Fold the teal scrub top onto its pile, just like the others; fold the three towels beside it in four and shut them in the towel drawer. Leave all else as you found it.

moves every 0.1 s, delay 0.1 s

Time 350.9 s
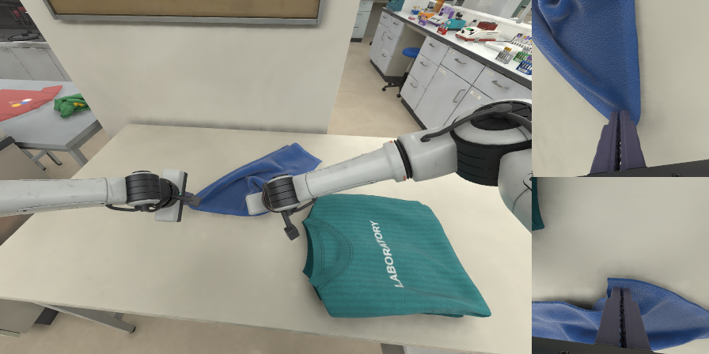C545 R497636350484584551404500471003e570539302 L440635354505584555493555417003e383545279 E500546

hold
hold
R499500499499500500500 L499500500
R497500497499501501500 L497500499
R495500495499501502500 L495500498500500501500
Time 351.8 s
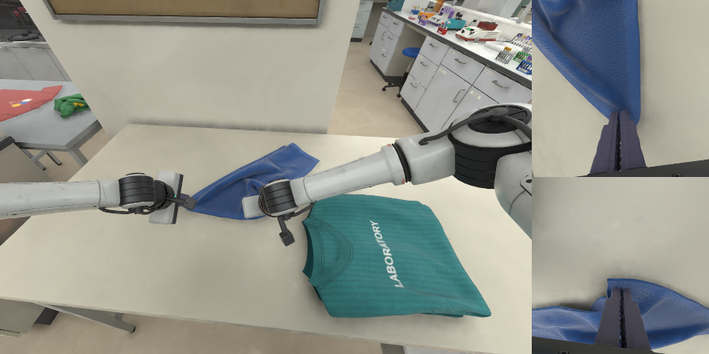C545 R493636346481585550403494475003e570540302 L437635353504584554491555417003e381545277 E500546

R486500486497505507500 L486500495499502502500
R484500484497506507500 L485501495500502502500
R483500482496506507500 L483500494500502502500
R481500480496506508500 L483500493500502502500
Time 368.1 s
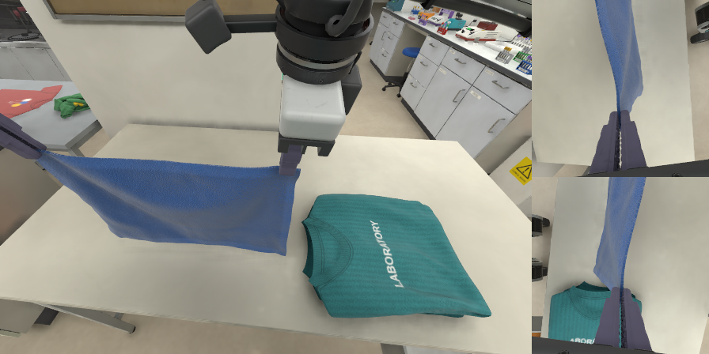C545 R507558310497596526508474596004e583509293 L400557320505597525492526404004e364526244 E500546

hold
hold
hold
hold
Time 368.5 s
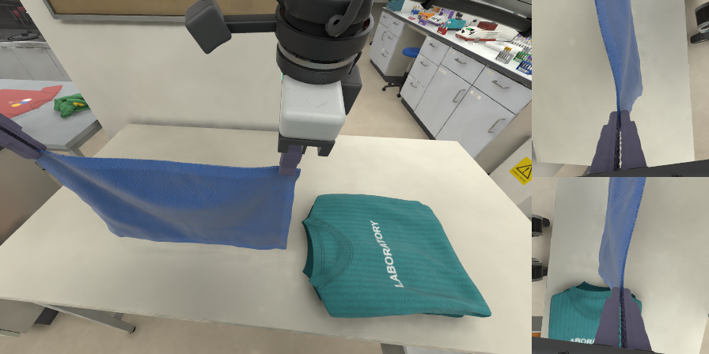C545 R507558310497596526508474596004e583509293 L400557320505597525492526404004e364526244 E500546

hold
hold
hold
hold
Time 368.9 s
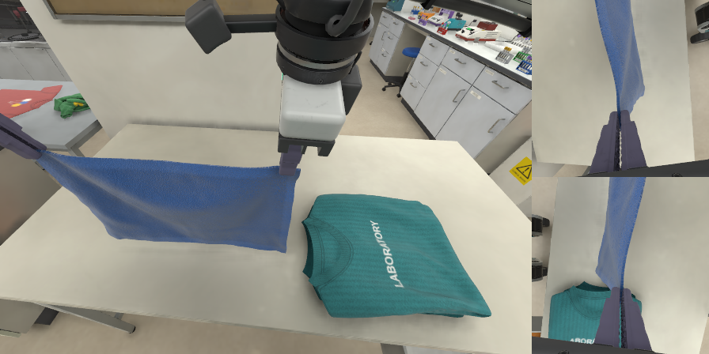C545 R507558310497596526508474596004e583509293 L400557320505597525492526404004e364526244 E500546

hold
hold
hold
hold
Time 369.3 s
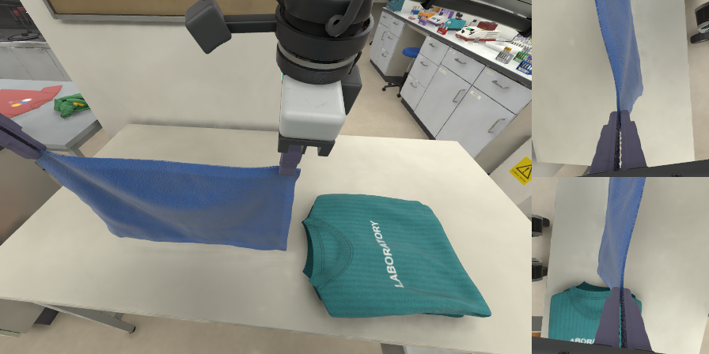C545 R507558310497596526508474596004e583509293 L400557320505597525492526404004e364526244 E500546

hold
hold
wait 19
R500502504 L499503504
R500504508 L499506508
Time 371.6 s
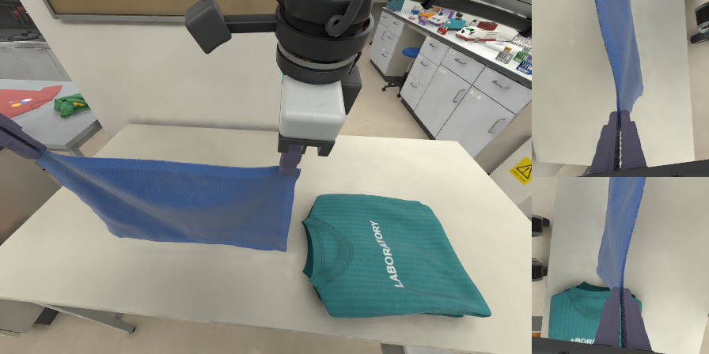C545 R507558311497596526508474596004e583509293 L400557320505597525492526404004e364526245 E500546

R499506511 L499508510
R499507512 L499508511
R499508512 L499508512
R500509513 L500508513
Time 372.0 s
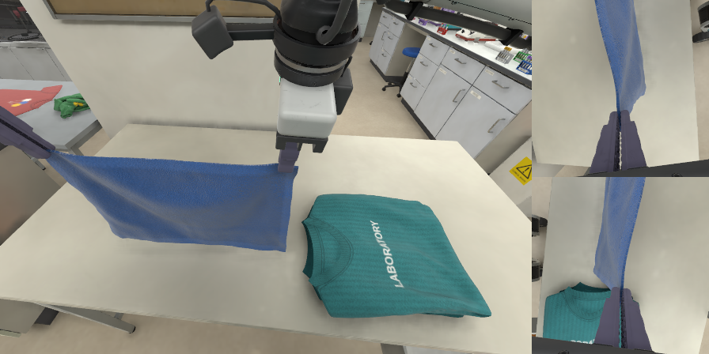C546 R507560315497596526508474596004e583511294 L400560324505597525492525404004e364526246 E500546

R500509514 L500509514e502496505
R500509514 L500510514
R499510514 L500509515
R500511515 L500511515
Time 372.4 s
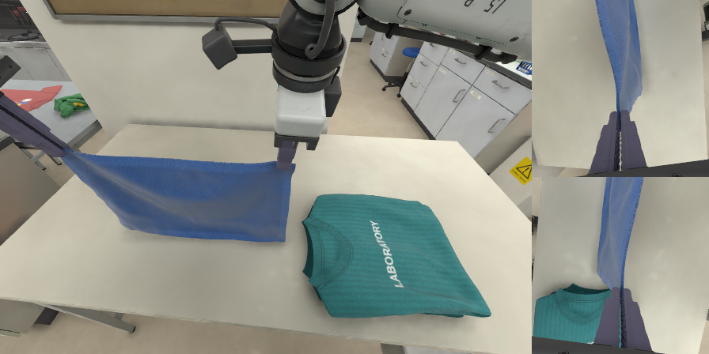C545 R507564321497596526508474596004e582514295 L400564330505597525492525404004e365525249 E500546

R500512518 L499511517
R500512519 L499512519
R500513521 L500513521
R500514522500500499500 L500515522501500501500
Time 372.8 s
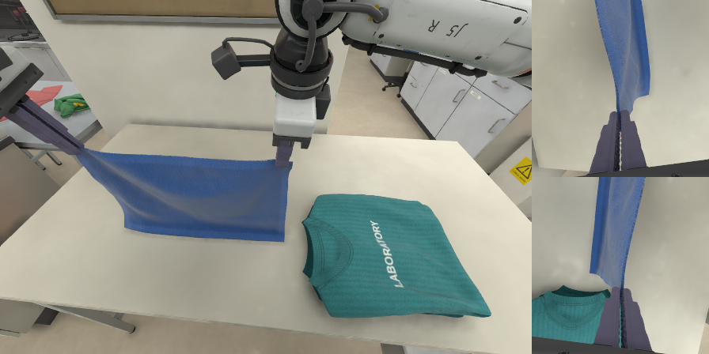C545 R506570329497596526508474596004e581518297 L399570338505597525492525404004e368525256 E500546

R500515523 L500516523
R500515523 L500516523
R501516522 L501515522500500501500
R501516520501500499500 L501515520
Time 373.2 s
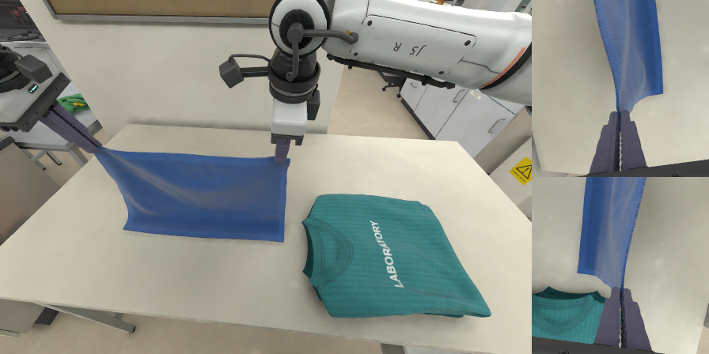C545 R507576338498597526508475596004e579521298 L400576347505597525492526404004e370525261 E500546

R501516519 L501516519
R501515518 L501516517501499501500
R501515517 L501515517
R502516516500501499500 L502515517
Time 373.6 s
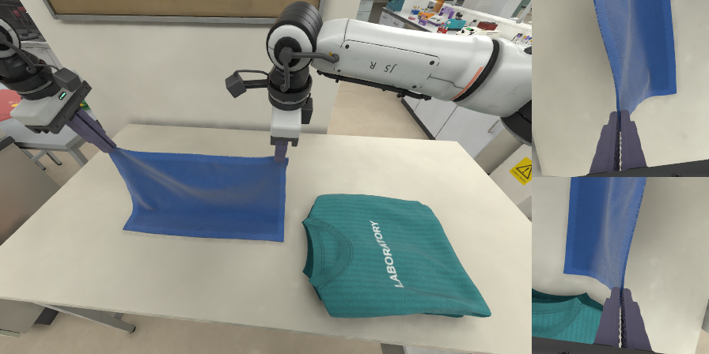C545 R507583347499597526507474596004e577525299 L400583356503597525492525404004e374526268 E500546

R502516516501501499500 L501516516501500500500
R501516516 L501517516
R501516515501500500500 L501516515502500500500e507502510
R501516515502500499500 L501516515
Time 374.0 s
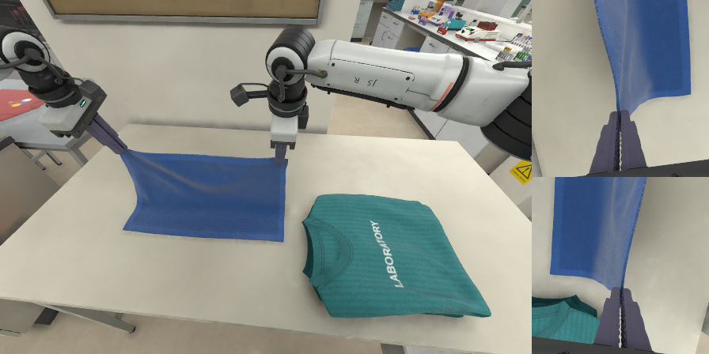C545 R508590354500596527508474596004e574529300 L401590363503597526492526404004e378529273 E500546

R501517514 L501516514502500501500
R501517514 L501517514
R501517514502500499500 L501517513502500500500
R501517512 L501517512
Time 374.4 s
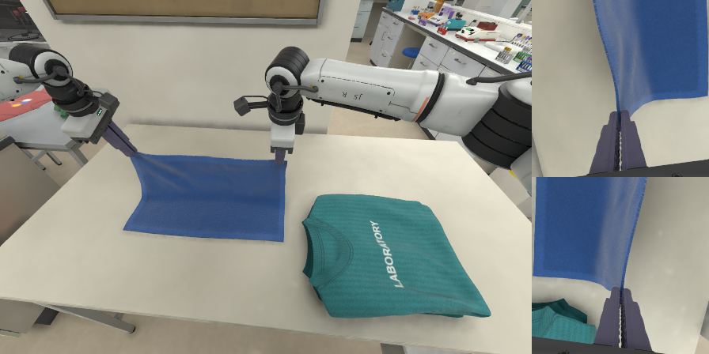C545 R508599361501596528508472596004e571533301 L401599370502596528492528404004e382532278 E500546

R500517511502500499500 L501517512502500500500
R501516510 L501516511502500500500
R501510507501501500500 L501510506
L500503502
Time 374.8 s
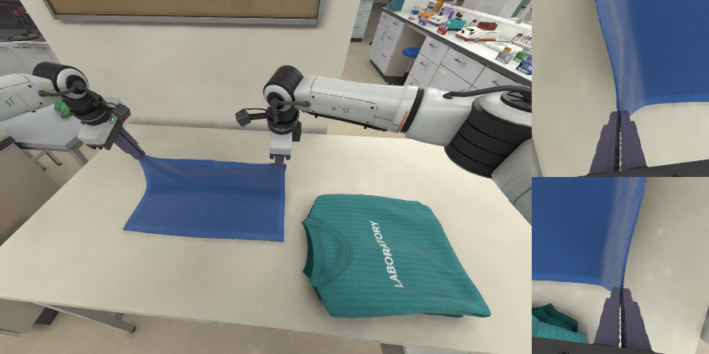C545 R508605365502595530507470595004e569536302 L402605374503595530492530405004e384534281 E500546

hold
hold
hold
hold
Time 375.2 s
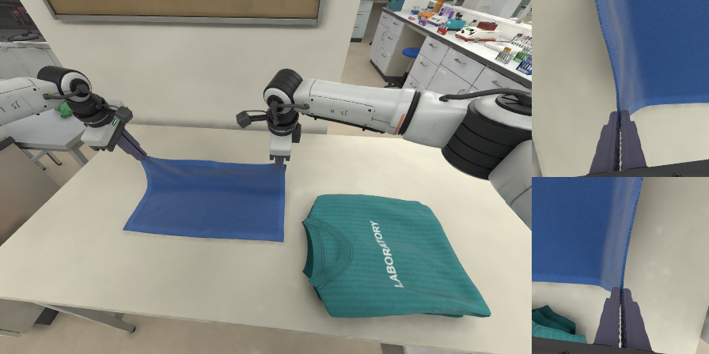C545 R509606366502595531508469595004e568537302 L402606375503595530492531405004e384535281 E500546

hold
hold
hold
hold
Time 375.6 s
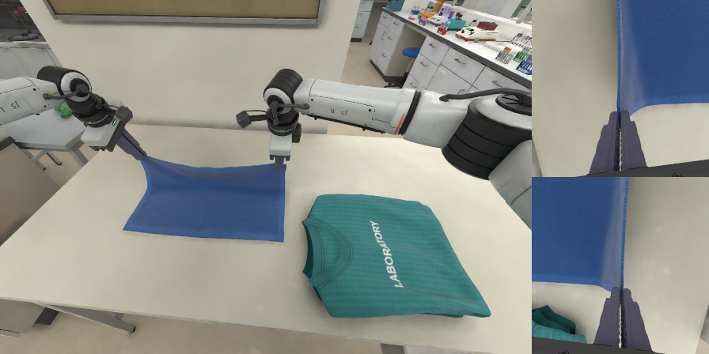C545 R509606366502595531508469595004e568537302 L402606375502595530492531405004e384535281 E500546

hold
hold
hold
hold
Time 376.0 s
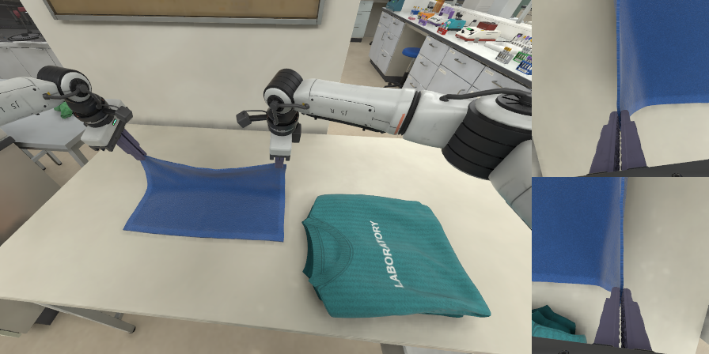C545 R509606366502595531508469595004e568537302 L402606375502595530492531405004e384535281 E500546

hold
hold
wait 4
R500505498 L500505498
R500509496501500500500 L500509496501500500500
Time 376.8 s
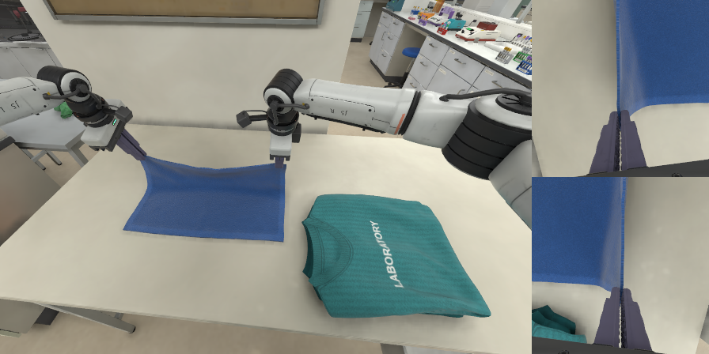C545 R509606366502595531508469595004e568537302 L402606375503595531492531405004e384535281 E500546

R500511495502500500500 L499511494
R500510493 L499511493502500500500
R500511492502500500500 L500511492502500500500
R500511492 L499510491502500500500
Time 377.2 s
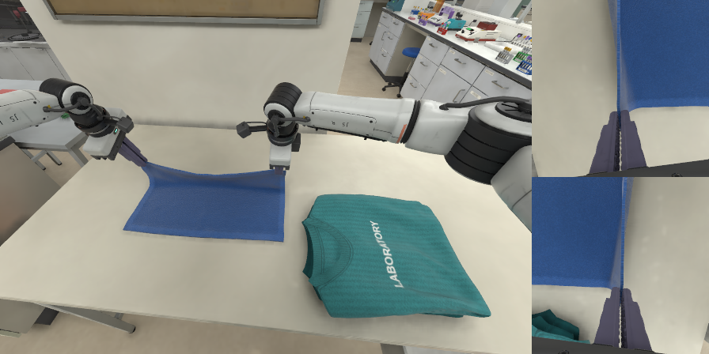C545 R509611363502595533508467594004e570539302 L401611372502594533492533406004e382536279 E500546

R500510490502500500500 L499510491502500500500
R500510490502500499500 L499510490502500499500
R499510489502500499500 L499510489502500499500
R499510488502500500500 L499510488502500500500
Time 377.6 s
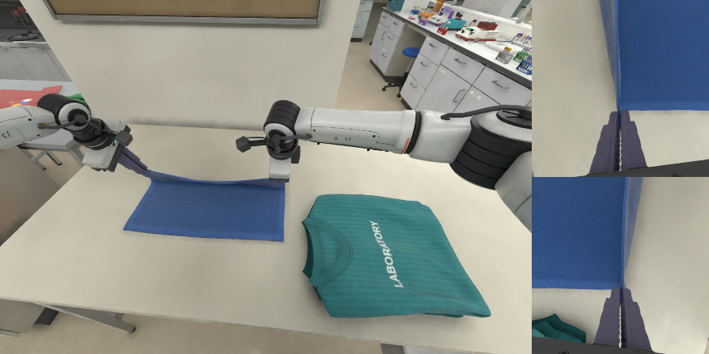C545 R508615359503593536508464593004e573541301 L401615368503593536493536407004e378538274 E500546

R500510487502500500500 L499510487503500500500
R499510486503500500500 L499510486503500500500
R499510483503500500500 L498510483503500500500
R499510481503500500500 L498510481503501499500
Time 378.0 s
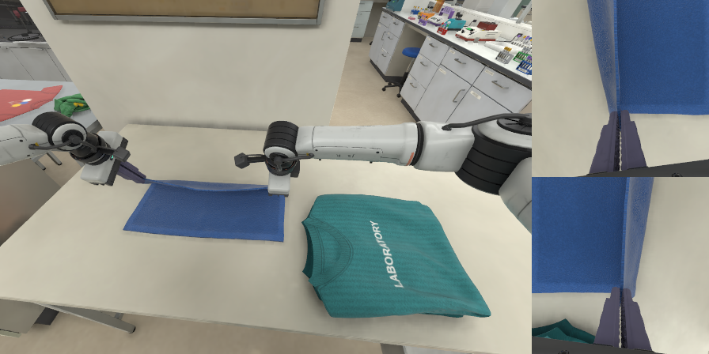C545 R508620353503592540508460591004e575542301 L401620362503592540493540408004e374539268 E500546

R499509480504500499500 L498510480504500499500
R498509480504500499500 L498510480504500500500
R498509480503500500500 L499509480503500500500
R499510481503500500500e499503500 L499508481503500499500
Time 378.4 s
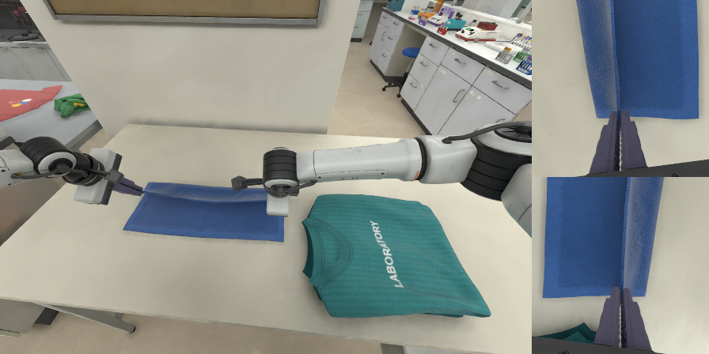C545 R507624344504589545507455589004e576545300 L400624353503589545492545411004e368540259 E500546

R499509482 L499509482
R498508483502500500500 L498509483502500500500
R499509484502500500500 L499508484502500500500
R499508484502500499500 L499508484502500500500
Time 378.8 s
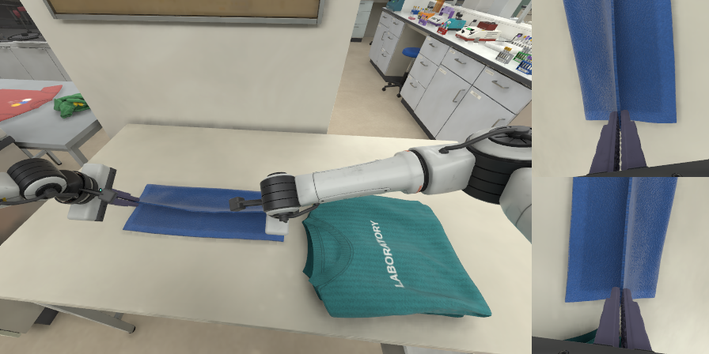C546 R507627336503588548508452587004e576546300 L399628345504588548493548413004e365541251 E500546

R498508484502500499500 L498508484502500500500
R498508484502500500500 L498508484502500500500
R499508485502500500500 L499508485502500499500
R499507485 L499507486
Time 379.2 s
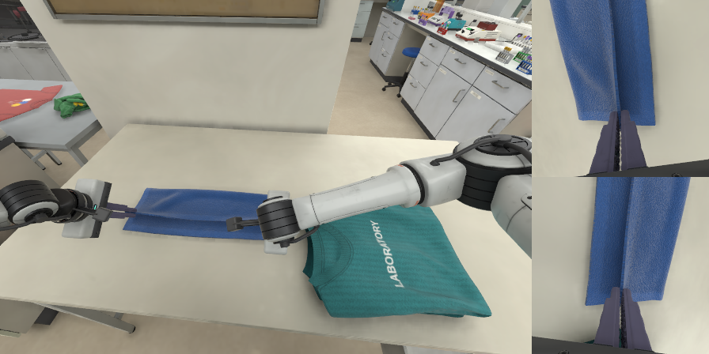C545 R506631329504586551507449586004e575549300 L399631338504586551493551414004e363542245 E500546

R499507486501500500500 L499507485501500500500
R499506487 L499506486
R499504492 L499504492
hold
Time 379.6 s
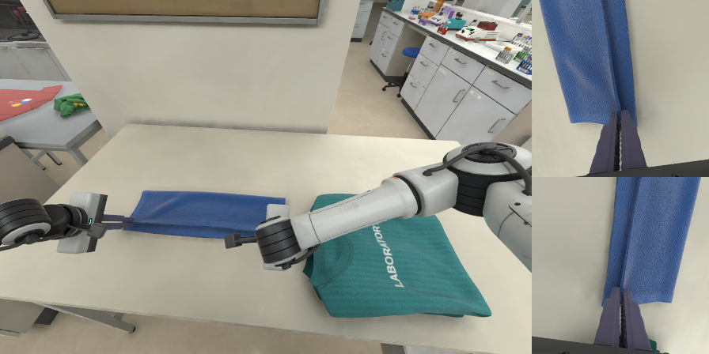C545 R506634324504585552507448585004e574552299 L398634332504585552493552415004e362542240 E500546

R500500500 L500500500
hold
hold
R500500498501500500500 L500500498
R500500496 L499500497
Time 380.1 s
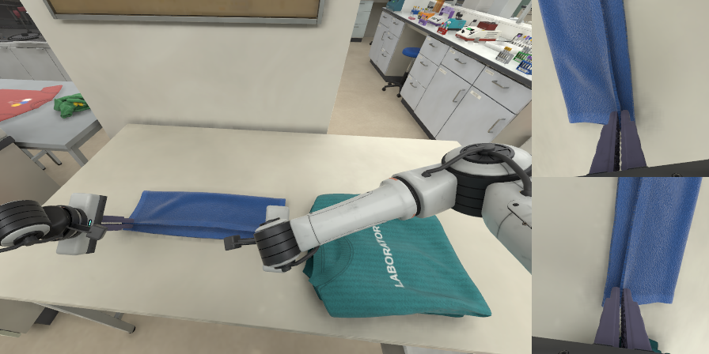C545 R506634323504585553507447585004e573553299 L398634332504585552493552415004e362542239 E500546

R500500495 L499500495501500500500
R500500496 L500500495
R500501497
hold
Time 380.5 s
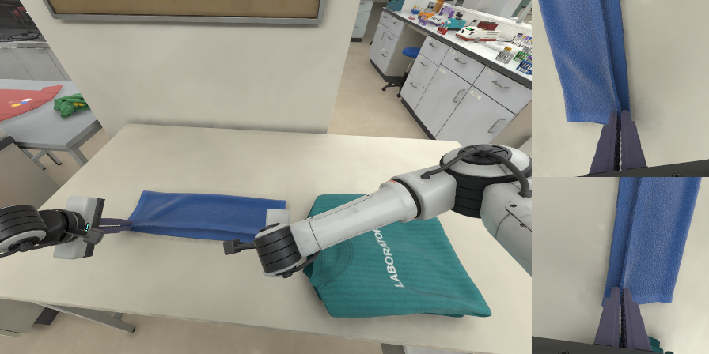C545 R506634321504585553507447584004e573553299 L398634330504585553493553415004e362541238 E500546

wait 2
R500499500500500500516 L500500500500500500516
hold
R500500500
hold
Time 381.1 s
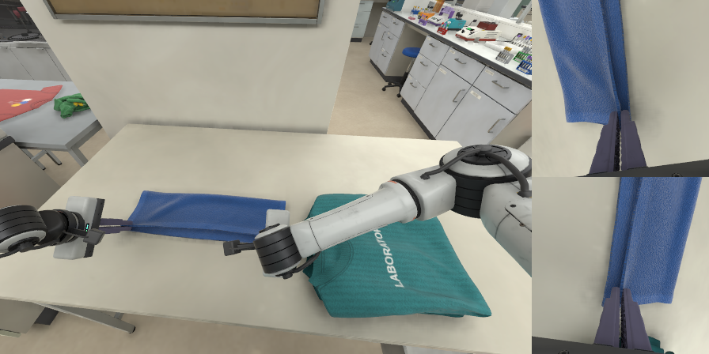C545 R505634321504585553507447584004e573553299 L398634330504585553493553415004e362541238 E500546

hold
hold
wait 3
R500500499 L500500499
R500500498 L500500498
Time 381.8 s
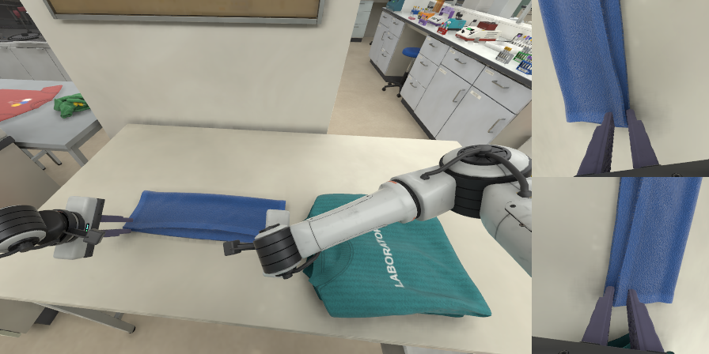C545 R505634321504585553507447584020e573553299 L398634330504585553493553415020e362541238 E500546

R499500497 L499500497
R499500496 L499500496
R500499494 L500500494
R500499492 L500500492
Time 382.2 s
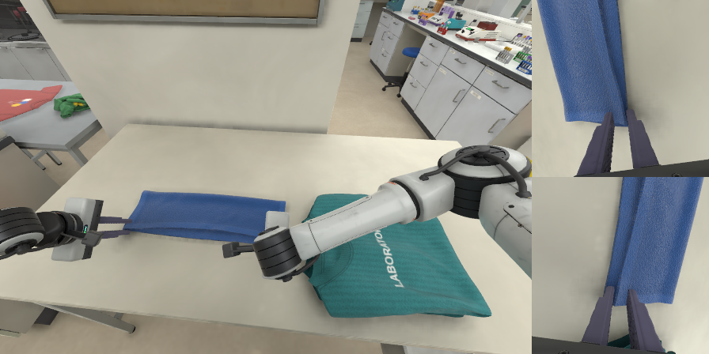C545 R505634320504585553507447584020e573553299 L398634329504585553493553415020e361541236 E500546

R500500491 L499499491
R499500491 L499499490
R499500491 L500500490
R499500490 L500500491
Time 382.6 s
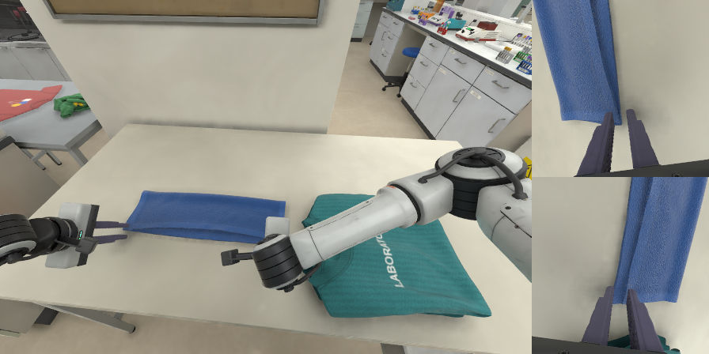C545 R505634316504585553507447584020e572554299 L397634325504585553493553415020e361540233 E500546

R499500490 L499500491
R499498492 L499498491
R500496493499500500500 L499496492499500500500
R499493493498500500500 L500493493498500500500
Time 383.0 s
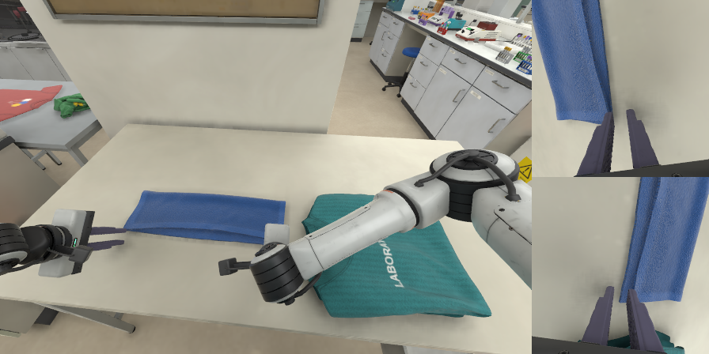C545 R505633312504585553507447584020e571555299 L397633321504585553493553415020e361539229 E500546

R500489493497500500500 L500489494497500500500
R500486493496500500500 L499486494496500500500
R500484494496500500500 L499484494496500500500
R499487495497500500500 L500488494496500501500
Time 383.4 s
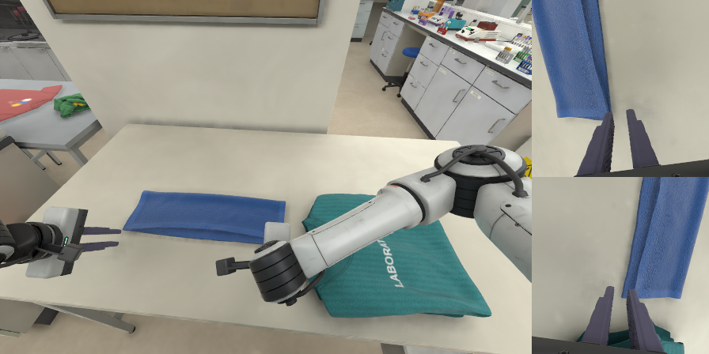C545 R505629309504587549507451587020e571553300 L397629318504587549493549413020e360538226 E500546

R499494497498500500500 L500494497
R500499500
hold
hold
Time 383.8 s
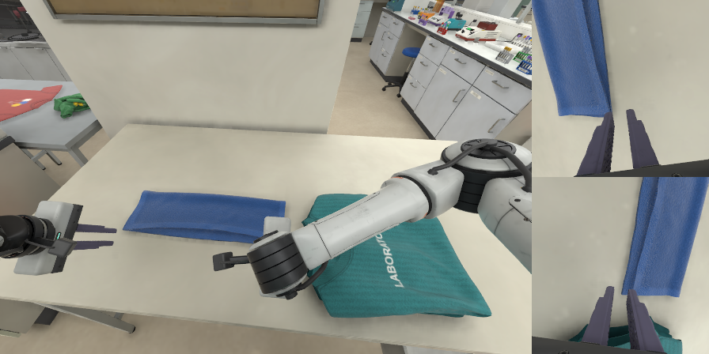C545 R504625308504588547507453588020e572551300 L397625317503589546493546412020e360538225 E500546

B500500505
B500500519
B500500537
L499500499 B500500551
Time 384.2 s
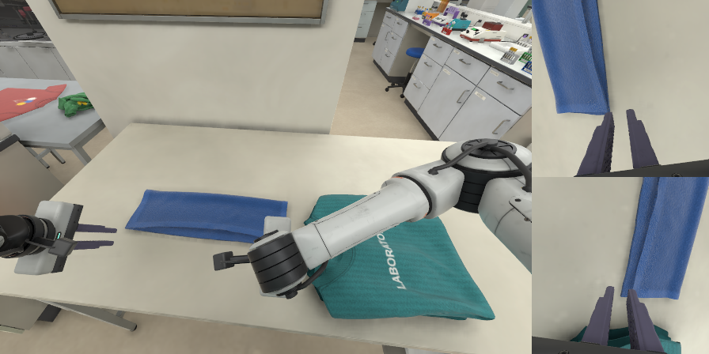C546 R504625308504588547507453588020e570551301 L397625317503589546493546412020e360538222 E500546

R499500500 L499500499 B500500556
R499500500 B500500552
L500500500 B500500540
B500500522
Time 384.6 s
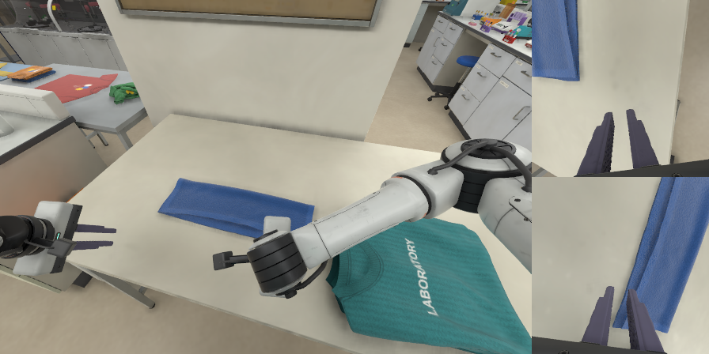C545 R504625308504588547507453588020e572551300 L397625317503589546493546412020e361538225 E500546

R501500500 L501500501
hold
R501500500
hold
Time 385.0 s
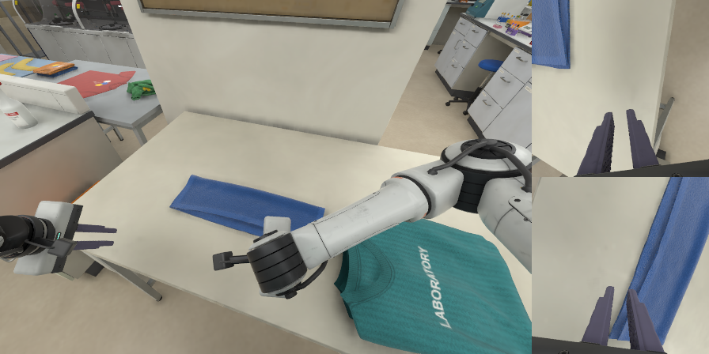C545 R504625308504588547507453588020e572551300 L397625317503589546493546412020e360538225 E500546

hold
R500500500500500500540
R499499502499499499540 L500499500
R498499503499497499540 L501498499
R496498506498495498535 L501497498499501500500
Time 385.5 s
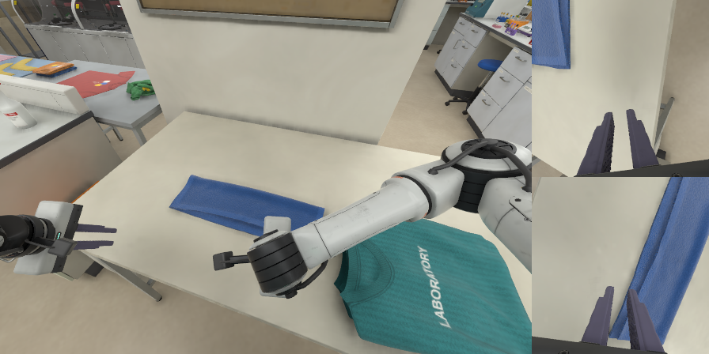C545 R504625308504589546506454588030e572551300 L397625317503589546493546412020e360538225 E500546

R495497509497493496500 L502496498
R493495511496491495500 L502494498499501501500
R492495512495489495500 L503493497498501501500
R492495514494488494500 L503492496498501501500
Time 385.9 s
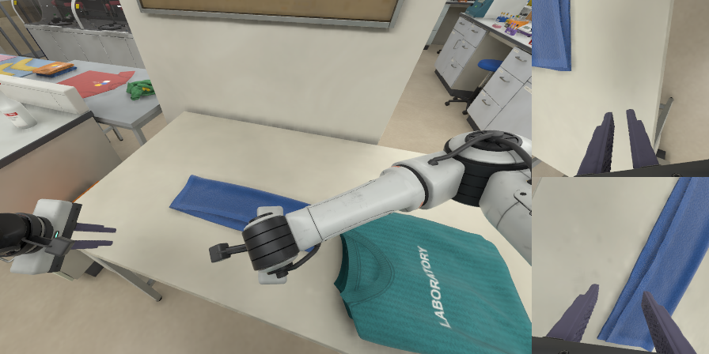C545 R502624312504590543495457590065e571548301 L398623316503589545491545411020e360538224 E500546

R491495516494487493500 L504491496498502501500
R490494517494486493500 L504490495498502501500
R490494517494485493500 L504489495498501501500
R490495518494485494500 L504488495498502501500
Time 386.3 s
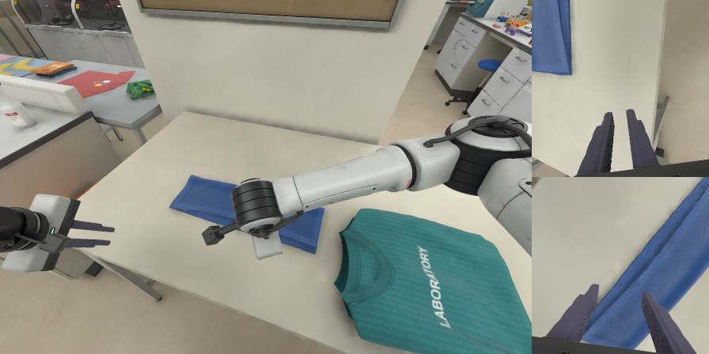C545 R498622318506593535473468591065e568543302 L399619314503591542488542410020e360537224 E500546

R490496517495485494500 L505488495497502501500
R491496516495486494500 L505487494497502501500
R491497515496487495500 L506487494497502501500
R492499514497488496500 L506487494497502501500
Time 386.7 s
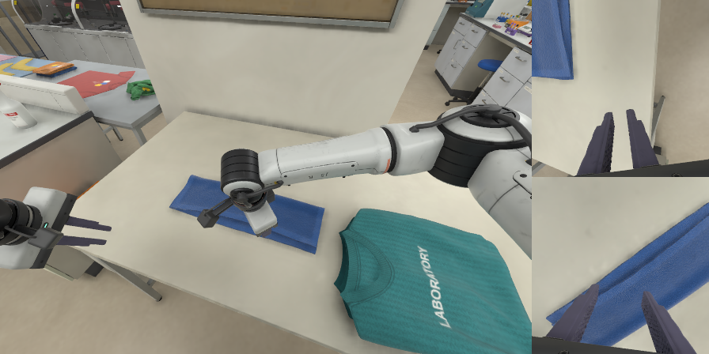C545 R494620326508596528451479585065e562540302 L401614312503592539485539409020e360537223 E500546

R493500513497488497500 L506487494497502501500
R493502513496487498500 L505486495497503502500
R493503513496487498500 L505487495497503502500
R493505514496486499500 L505488495497502501500
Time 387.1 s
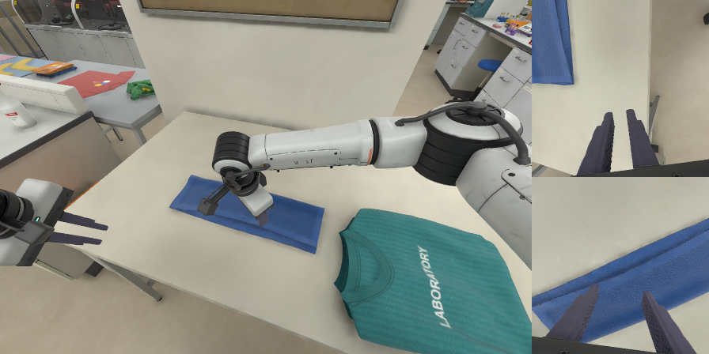C545 R491620332508597524435487575065e558540302 L404608309502594535481534408020e360537224 E500546

R492506514495486499500 L505488494497502501500
R492507514494486499500 L505488495498502501500
R492507513494485500500 L505488495498502501500
R492508513494485500500 L505489495498502501500
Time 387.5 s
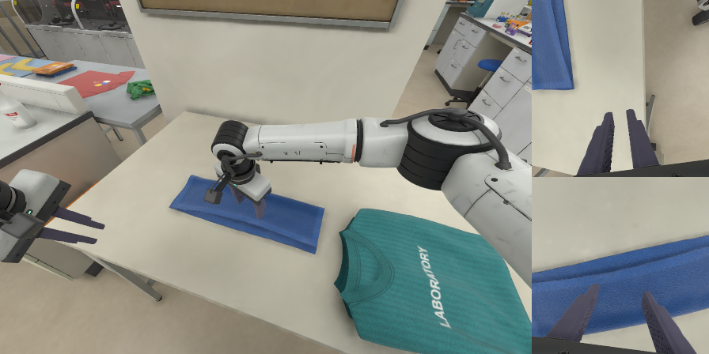C545 R487623339505599516419494558065e553543302 L406602306501595531477530407020e360537226 E500546

R493508513495486500500 L504490496498501501500
R494507512495487500500 L503492496498501501500
R495507510495489500500 L503493497498501501500
R495506509496490500500 L503494498498501500500
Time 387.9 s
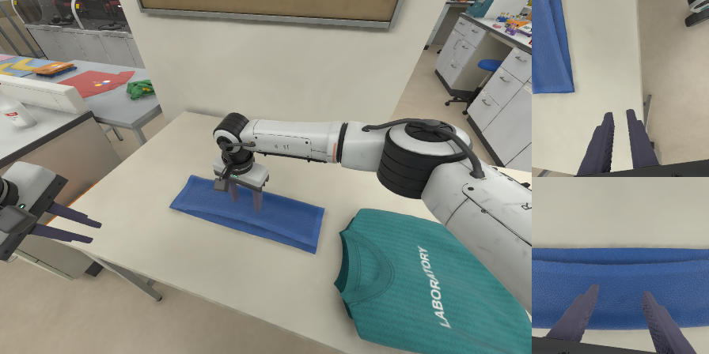C545 R484626344502600508409499541065e545546301 L408598304500596528475527407020e361536228 E500546

R496505507497492501500 L502495498
R497504505498495501500 L501496498499501500500
R498503503499497500500
R499501502499498500500 L500499500
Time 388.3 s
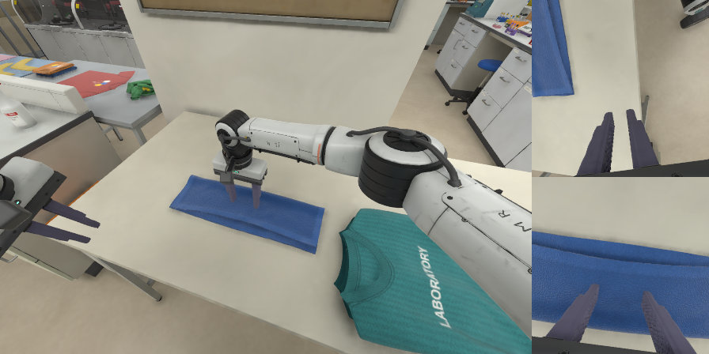C545 R483628347501600504405500532065e542547300 L409596304500597526474525407020e361536228 E500546

R500500501
hold
hold
R500502501
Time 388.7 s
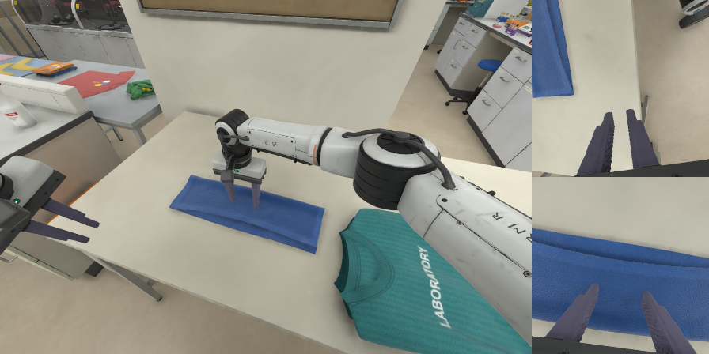C545 R482628347501600503405500530065e540548299 L409595304500597526474525407020e361536229 E500546

R500504501
R500507500500501500500
R501509500
R500511500499501500500
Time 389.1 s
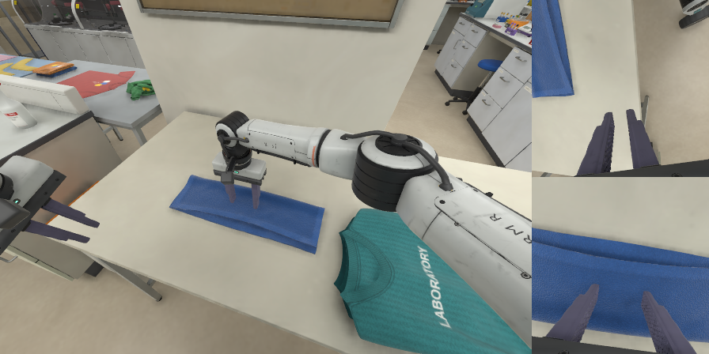C545 R482630347501600503405500531065e540549299 L409595304500597526474525407020e361536229 E500546

R500512500499501500500
R500512500
R500510500500501500500
R500508500
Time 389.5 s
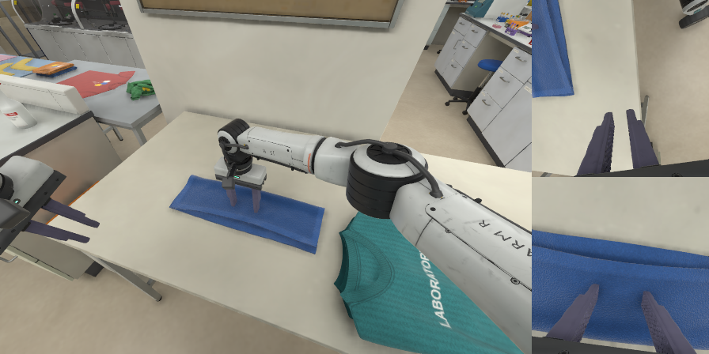C545 R482635347501600502405500532065e538552298 L409595304500597526474525407020e361536229 E500546

R500505500
R500504500
hold
hold
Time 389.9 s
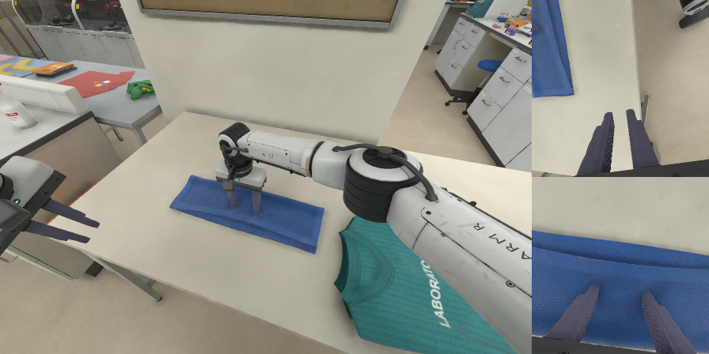C545 R482636347501600502405500532065e537553298 L409595304500597526474525407020e360536229 E500546

R500504500500501500490
R500504500500501500490
R500504500499500500490
R500504500499500500493
hold
